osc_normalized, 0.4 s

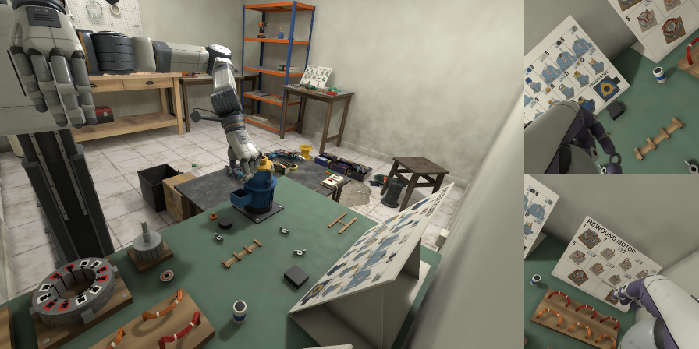R 440 115 430, 0 1 -100, 100 0 0, 96, tips 15 -12 123, 21 106 124, 4 106 125, -13 107 122, -28 104 102. L 421 426 195, 2 -4 -100, -100 -3 -2, 4, tips 17 -30 107, 19 -55 108, 6 -44 68, -9 -42 60, -21 -40 54. Base. Camera 920 115 537, -69 54 -48, 59 81 6

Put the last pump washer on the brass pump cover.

[0.000, 0.000, 0.000, 0.000, 0.000, 0.000, -1.00, 0.000, 0.000, 0.000, 0.000, 0.000, 0.000, 0.000, 0.000, 0.000, 0.000, 0.000, 0.000, 0.000, 0.000, 0.000, -0.382, 0.361, 0.135, -0.003, 0.009, -0.053, 0.97, 0.000, 0.000, 0.000, 0.000, 0.000, 0.000, 0.000, 0.000, 0.000, 0.000, 0.000, 0.000, 0.000, 0.000, 0.000, 0.000, 0.000, 0.000]
